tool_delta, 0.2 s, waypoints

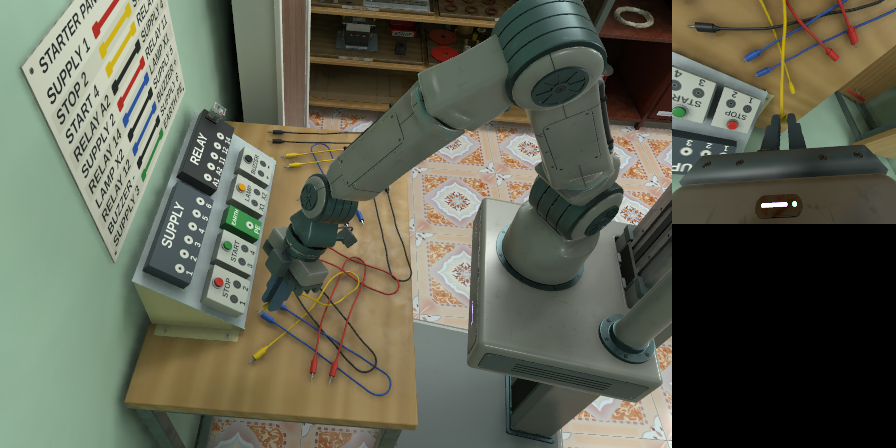R -65 763 458, -39 88 -26, 56 1 -83, 10. Base. Camera 1692, 4 77 64, 100 -6 0

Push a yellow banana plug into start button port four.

R498478480504514510490 B500500500
